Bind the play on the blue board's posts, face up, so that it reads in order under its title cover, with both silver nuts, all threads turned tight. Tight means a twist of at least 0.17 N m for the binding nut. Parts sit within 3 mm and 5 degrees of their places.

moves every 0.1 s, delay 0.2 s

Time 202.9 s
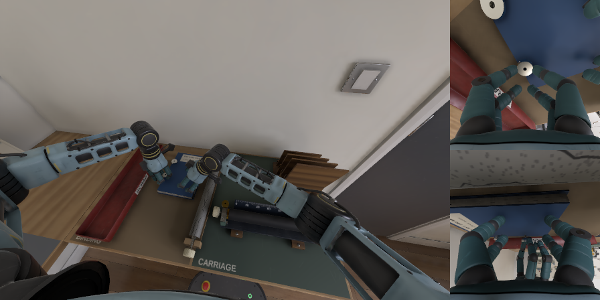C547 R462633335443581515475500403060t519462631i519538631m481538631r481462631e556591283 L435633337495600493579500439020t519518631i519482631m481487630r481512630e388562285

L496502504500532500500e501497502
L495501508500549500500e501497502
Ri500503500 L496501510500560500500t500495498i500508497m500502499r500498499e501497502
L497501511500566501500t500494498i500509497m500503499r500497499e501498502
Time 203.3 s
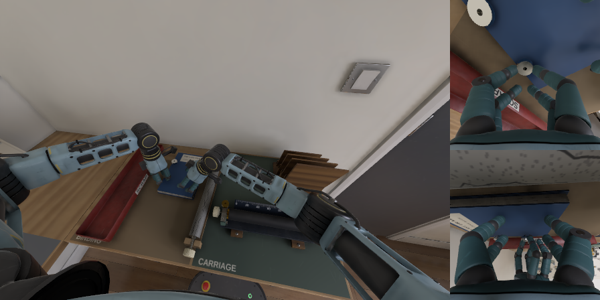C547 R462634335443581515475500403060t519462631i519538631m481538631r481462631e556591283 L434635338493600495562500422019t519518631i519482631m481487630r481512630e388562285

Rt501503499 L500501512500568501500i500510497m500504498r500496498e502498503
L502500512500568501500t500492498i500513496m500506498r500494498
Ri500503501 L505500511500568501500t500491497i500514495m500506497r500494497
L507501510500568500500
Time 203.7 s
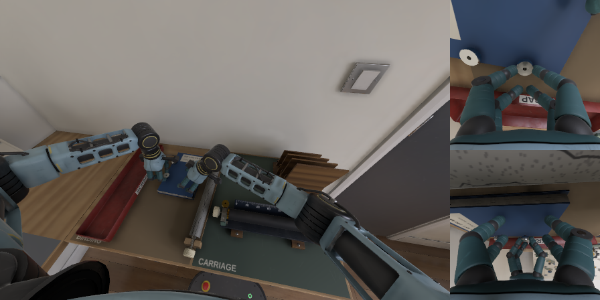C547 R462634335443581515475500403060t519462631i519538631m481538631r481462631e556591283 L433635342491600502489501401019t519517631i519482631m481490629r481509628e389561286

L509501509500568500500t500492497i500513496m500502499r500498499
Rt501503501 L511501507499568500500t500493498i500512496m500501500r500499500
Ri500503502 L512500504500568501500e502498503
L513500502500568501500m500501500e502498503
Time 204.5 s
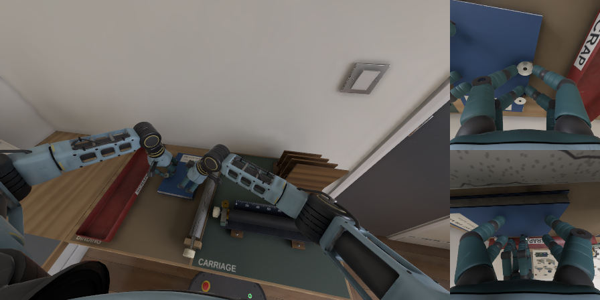C547 R462634335443581515475500403060t519462631i519538631m481538631r481462631e556591283 L439635347501600509402499518018t519517631i519483631m481492628r481507628e389561287

L508500490499568500500
L507501489499568500500t500493497m500501500r500499500
L504501488500568500500
Rt501502500 L502501487500568500500t500492497i500511496e500496501
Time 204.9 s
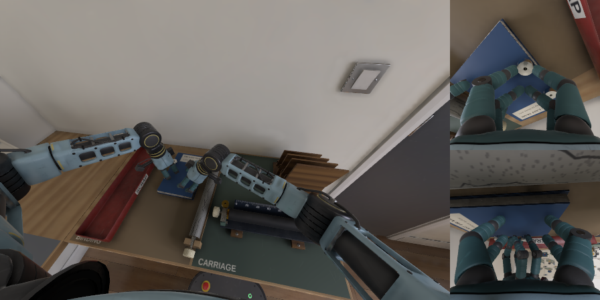C547 R462634335443581515475500403060t519462631i519538631m481538631r481462631e556591283 L443635345507600505446499584019t519518631i519483631m481492628r481507628e389560287

L499500488500562500500t500491497i500513495m500503499r500497499e500498500
L498500491500551500500t500490497i500514495m500504498r500496498e500499500
L498500494500534500500
L498500497500518500500
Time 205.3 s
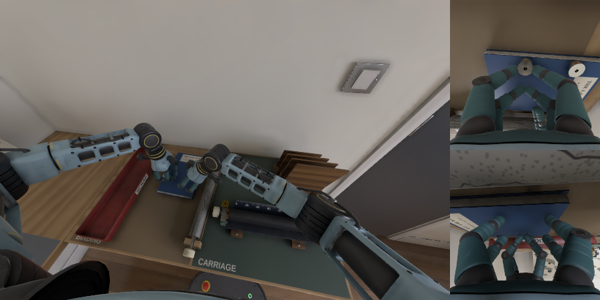C547 R462634335443580515475500403060t519462631i519538631m481538631r481462631e556591283 L443635340508600499521499598018t519517630i519483631m481492628r481507628e389560287

Ri500504501 Lm500503499
hold
L500500500
hold
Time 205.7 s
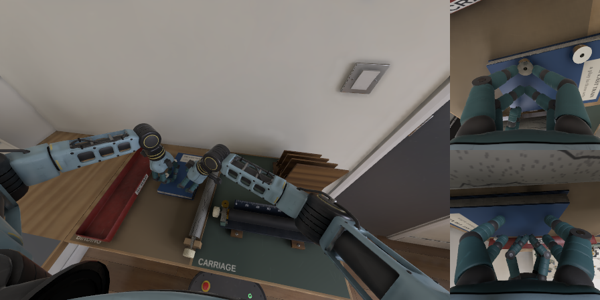C547 R462634335442580515475500403060t519462631i519538631m481538631r481462631e556591283 L443635339507600497543500590018t519517631i519483631m481493627r481506627e389560287

Lt500495499i500506498m500501500r500499500
Lt500501500i500499500m500500499r500499500
Lt500502500i500498500m500498500r500502500
Lt500504500i500496500m500496500r500504500
Rt501503501 Lt500506500i500494500m500490502r500511502
Lm500489502r500513502
Lt500502500i500497500m500489503r500512503
Lr500508502
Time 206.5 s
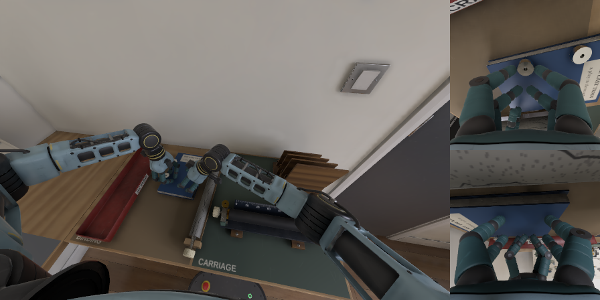C547 R462634335443581515475500403060t519462631i519538631m481538631r481462631e556591283 L443635339507600497543500590029t519523631i519478631m481487628r481512628e389560287

Ri500504500 L500500501500494500500m500495501
L499500504500482500500m500497501r500503501
L499500507500465500500
L499500509500448500500
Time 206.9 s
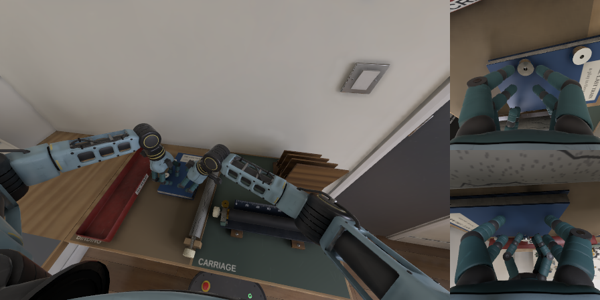C547 R462634335443581515475500403060t519462632i519538631m481538631r481462631e556591283 L443635340508600497539500592032t519524631i519476631m481478631r481522631e389560287

Rt501502500i500504501 L499501510500436500500e501498502
L498501510500430500500
L497500509500429500500
L494500508500428500500
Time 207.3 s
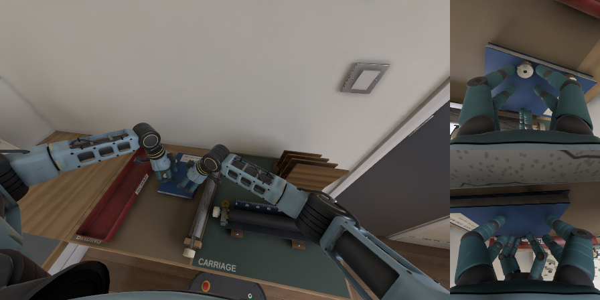C547 R462634335443581516474501403060t519462631i519538631m481538631r481462631e556591283 L442635343508600502478500598031t519524631i519476631m481477631r481523631e389560287

L492500506500428500500
L491500505501428500500
Rt502501499 L490499503501428500500
L490500501500428500500e501500501
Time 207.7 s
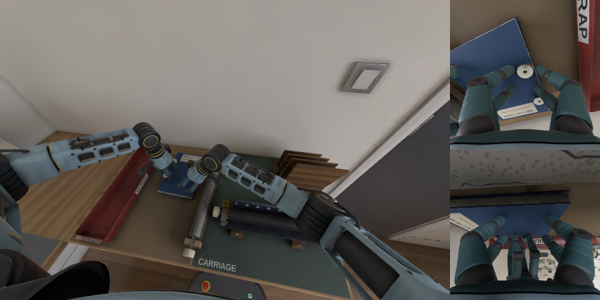C547 R462633335443581515474500403060t519462631i519538631m481538631r481462631e556591283 L440635346503600508411500546031t519524631i519476631m481477631r481523631e389560287

L490500499500428500500e501500501
Rt501501500 L491500496500429500500e501500501
Rt501501501i500504502 L492500494501429500500e500501500
L493500492501428500500e500501500
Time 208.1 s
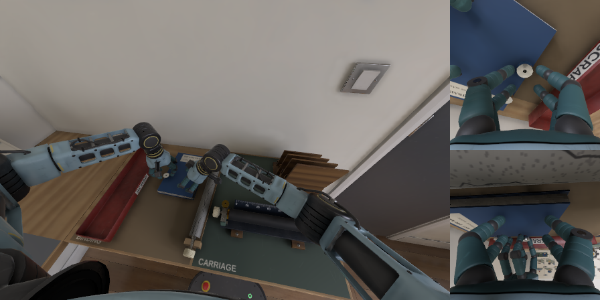C547 R462634335443581515475500403060t519462630i519538631m481538631r481462631e556591283 L436635346496600508408500462031t519524631i519476631m481477631r481523631e389561286

Ri500504502 L494500490500428500500
L497500490500428500500
Rt500502501 L499500489500428500500
L502500490501428500500
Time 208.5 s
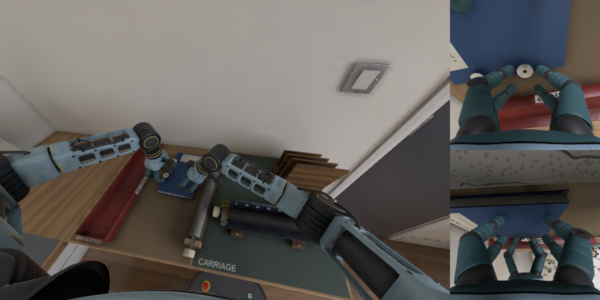C547 R462633335443581515475500403059t519462631i519538631m481538631r481462631e556591283 L434635343492600503469500405031t519524631i519476631m481477631r481523631e389561286

L503500490501429500500e500500500
Ri500504500 L505500491500429500500
L507500492500428500500
L509500493500428499500
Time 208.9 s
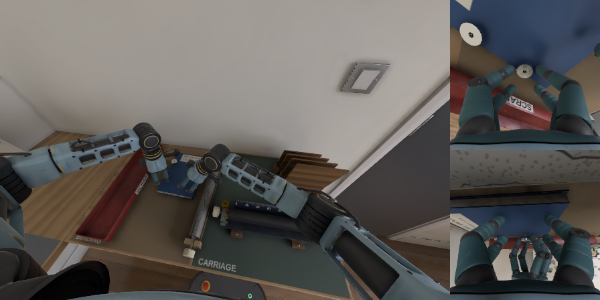C547 R462633335443581515474500403059t519462631i519538632m481538631r481462631e556591283 L434635339492600496553501415031t519524631i519476631m481477631r481523631e389562286

L510500496500428500500
Rt501501500 L511500498500428500500
L510501500500435500500e500500500
Ri500504501 L508500501501447500500
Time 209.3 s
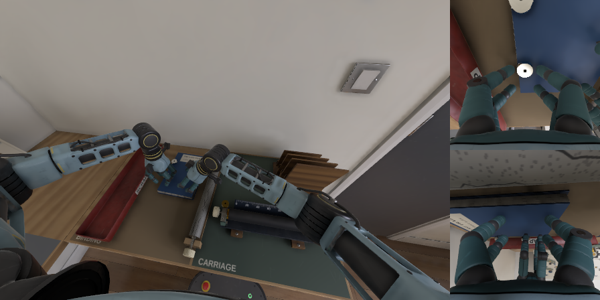C547 R462634335443581516474500403059t519462631i519538631m481538631r481462631e556591283 L437635337498600492599500486031t519524631i519476631m481477631r481523631e389563286

R501510499 L505500501501463500500
L503500501500480500500
Rt501500500 L501500501
hold
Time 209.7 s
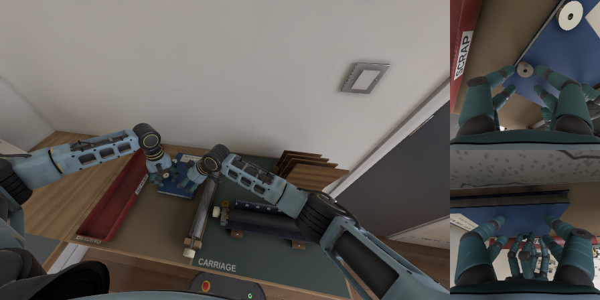C547 R462634335443581515474500403060t519462631i519538631m481538631r481462631e556591283 L440635337503600493589500545031t519524631i519476631m481477631r481523631e389563286

hold
Rt500500501
Lt500495500i500505500m500505500r500495500
L501500500
L501501500t500495500m500505500r500495500
Lt500495500i500505500m500505500r500495500
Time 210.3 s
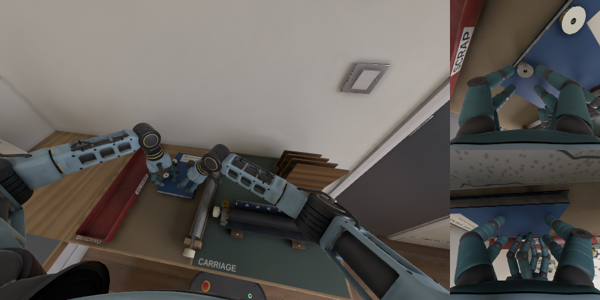C547 R462634335443581515474500403060t519462631i519538631m481538631r481462631e556591283 L440635338504600493588500548030t519523631i519477631m481477631r481522631e389563286

Lt500495500i500500501m500505500r500495500
Rt501500500 Lt500496499i500507498m500507498r500493498
Lt500489495i500519492m500517492r500483492
Rt501499500 Lt500483492i500529486m500524487r500476487
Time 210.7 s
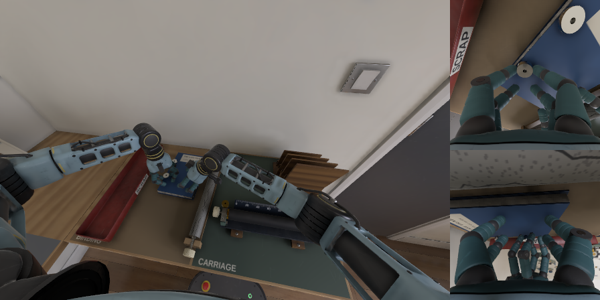C547 R462634336443581516474500403059t518462631i519538631m481538631r481462631e556591283 L440635338503600493588500548022t519518631i519480632m481483631r481516631e389563286

Lt500485493i500525488m500518490r500482490
Lt500484494i500525489m500513494r500487494
Lr500488494
hold
